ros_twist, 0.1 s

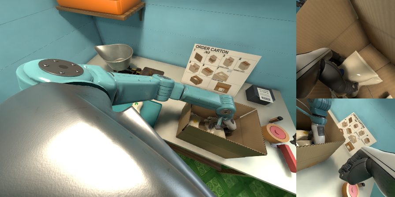R 556 -264 239, 0 0 -100, 63 78 0, 0, tips 13 39 123, 22 48 125, 4 50 125. L 497 -77 74, -7 10 -99, -54 84 12, 56, tips 15 -11 125, 21 -82 126, 4 -82 125. Base. Head 49 56. Camera 88 54 640, 37 42 -83, 75 -66 0

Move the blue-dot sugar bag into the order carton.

right_twist: {linear: {x: 0.000, y: 0.000, z: 0.000}, angular: {x: 0.00, y: 0.00, z: 0.00}}
right_gripper: {position: 0.000}
right_thumb: {thumb_x: 0.000, thumb_y: 0.000, thumb_z: 0.000}
right_index: {index_x: 0.000, index_y: 0.000, index_z: 0.000}
right_middle: {middle_x: 0.000, middle_y: 0.000, middle_z: 0.000}
left_twist: {linear: {x: 0.000, y: 0.000, z: 0.000}, angular: {x: 0.00, y: 0.00, z: 0.00}}
left_gripper: {position: 0.058}
left_thumb: {thumb_x: 0.000, thumb_y: 0.000, thumb_z: 0.000}
left_index: {index_x: 0.000, index_y: 0.009, index_z: 0.005}
left_middle: {middle_x: 0.000, middle_y: 0.000, middle_z: 0.000}
cmd_vel: {linear: {x: 0.000, y: 0.000}, angular: {z: 0.00}}
head: {pan: 0.00, tilt: 0.00}
